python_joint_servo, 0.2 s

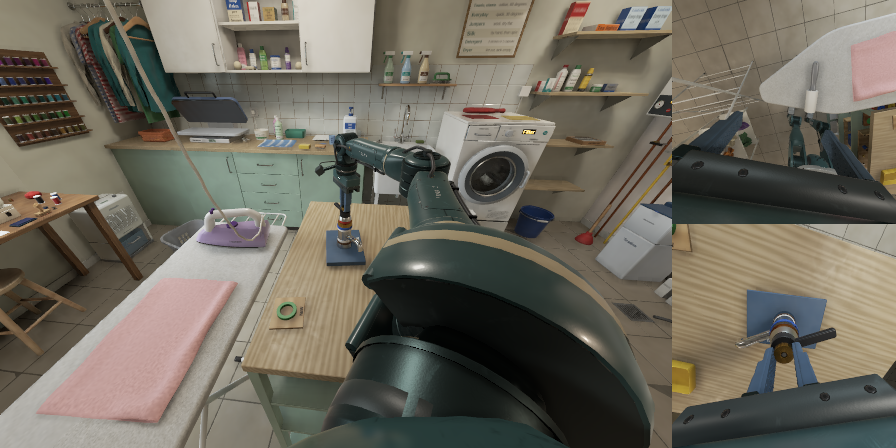R joints 96 75 -99 48 -87 90 -81, 409 -675 191, 0 0 -100, 81 -59 0, 24. L joints -24 137 37 88 132 -94 25, 436 322 427, 0 0 -100, 0 -100 0, 110. Torso joints 478. Base. Head -58 33. Camera 76 -76 566, 44 -71 -55, -85 -53 0
right.servo_j([1.684, 1.302, -1.720, 0.837, -1.520, 1.564, -1.410])
right.gripper.move(0.024)
left.servo_j([-0.416, 2.384, 0.646, 1.544, 2.297, -1.645, 0.435])
left.gripper.move(0.110)
torso.move(0.478)
base.move(0.000, 0.000, 0.000)
head.move(-1.017, 0.580)

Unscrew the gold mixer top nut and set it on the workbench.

right.servo_j([1.669, 1.303, -1.696, 0.838, -1.531, 1.569, -1.906])
right.gripper.move(0.016)
